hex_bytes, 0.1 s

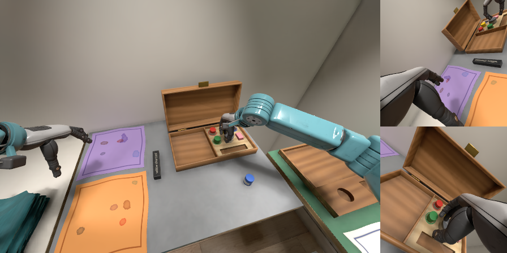R 143 437 405, -6 100 -6, -15 5 99, 34, tips 15 22 125, 22 71 125, 4 71 126. L -342 353 251, 0 100 0, -19 0 -98, 96, tips 15 12 123, 21 -106 124, 4 -106 125. Base. Head -14 43. Camera 522, 0 69 73, 100 0 0

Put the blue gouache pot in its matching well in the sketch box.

7F07358047FC7DF67EA4B800800800800800800800800800800800800800800800000800800800800800800800800800800800800800800
